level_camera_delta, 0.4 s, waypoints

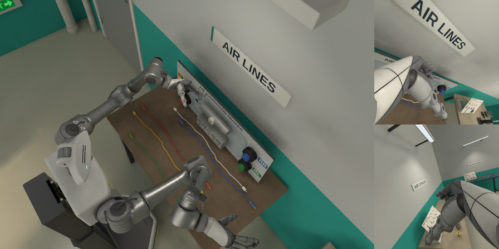R 221 1101 203, 83 50 23, 43 -32 -85, 104, tips 9 -10 133, 25 112 135, 7 113 135, -11 113 131. L 54 1181 817, 57 32 -76, -71 -27 -65, 98, tips 9 10 133, 23 -112 135, 5 -96 134, -12 -104 132. Base. Camera 2493, 1 87 50, 100 -1 0

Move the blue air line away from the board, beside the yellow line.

R500500501500500500500t500500500i500500500r500500500 L500500500500500500475t500500500i493500500m502548447r502562443 B500501500
